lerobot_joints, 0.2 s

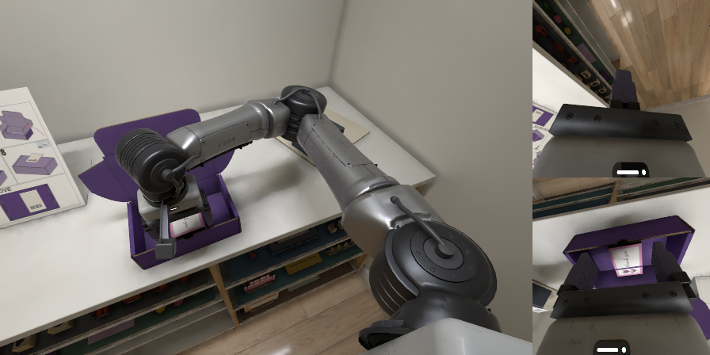R joints 84 59 -74 125 -86 101 -66, 419 -262 116, 0 -1 -100, 75 67 0, 87. L joints 114 32 -105 113 -72 81 -101, 451 101 152, 0 0 -100, -3 100 0, 0. Torso joints 361. Base. Head -72 48. Camera 185 -75 529, 21 -64 -74, -95 -31 0
{"right_j1.pos": 84.4, "right_j2.pos": 58.9, "right_j3.pos": -74.1, "right_j4.pos": 124.7, "right_j5.pos": -86.2, "right_j6.pos": 101.0, "right_j7.pos": -66.0, "right_grip.pos": 92, "left_j1.pos": 113.7, "left_j2.pos": 32.3, "left_j3.pos": -104.6, "left_j4.pos": 113.1, "left_j5.pos": -72.1, "left_j6.pos": 81.0, "left_j7.pos": -101.3, "left_grip.pos": 0, "t1.pos": 360.9, "forward.pos": 0.0, "left.pos": 0.0, "turn_left.pos": 0.0, "pan.pos": -71.9, "tilt.pos": 47.9}

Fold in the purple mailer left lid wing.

{"right_j1.pos": 84.3, "right_j2.pos": 57.6, "right_j3.pos": -74.0, "right_j4.pos": 124.3, "right_j5.pos": -86.1, "right_j6.pos": 100.9, "right_j7.pos": -67.6, "right_grip.pos": 92, "left_j1.pos": 113.7, "left_j2.pos": 32.3, "left_j3.pos": -104.6, "left_j4.pos": 113.0, "left_j5.pos": -72.1, "left_j6.pos": 81.0, "left_j7.pos": -101.3, "left_grip.pos": 0, "t1.pos": 361.0, "forward.pos": 7.8, "left.pos": 5.8, "turn_left.pos": -2.1, "pan.pos": -71.8, "tilt.pos": 47.9}
